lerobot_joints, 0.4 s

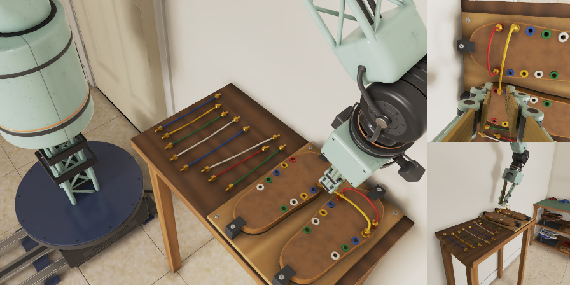R joints 77 54 79 19 59 4, 310 -825 119, 23 23 -94, -97 8 -22, 23. Torso joints 156. Base. Camera -177 -1022 760, 42 50 -75, 76 -65 0
{"j1.pos": 77.4, "j2.pos": 54.2, "j3.pos": 79.1, "j4.pos": 18.9, "j5.pos": 58.7, "j6.pos": 4.1, "grip.pos": 13, "t1.pos": 156.2, "forward.pos": 0.0, "left.pos": 0.0, "turn_left.pos": 0.0}

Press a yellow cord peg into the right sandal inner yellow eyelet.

{"j1.pos": 77.2, "j2.pos": 54.8, "j3.pos": 80.9, "j4.pos": 19.9, "j5.pos": 56.7, "j6.pos": 2.4, "grip.pos": 13, "t1.pos": 156.2, "forward.pos": -0.2, "left.pos": 0.1, "turn_left.pos": 0.0}
